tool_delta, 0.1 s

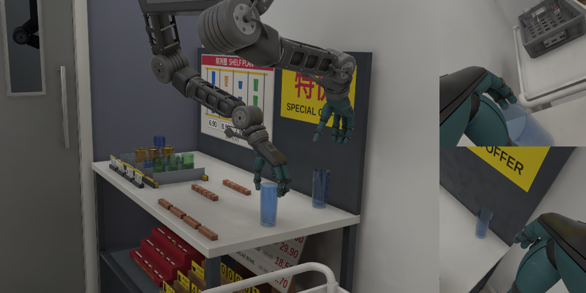R 296 249 1319, -24 97 3, 65 14 74, 96, tips 15 -12 123, 21 106 124, 4 106 125, -13 107 122. L 149 408 1363, 0 100 0, -71 0 70, 68, tips 15 -5 125, 24 -88 126, 6 -88 126, -10 -40 66. Base. Camera 519, 0 20 98, 100 -1 0

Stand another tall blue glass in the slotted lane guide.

R500500500 L500500500500500500492t500496500i500504500m500505500r500500500 B500500500
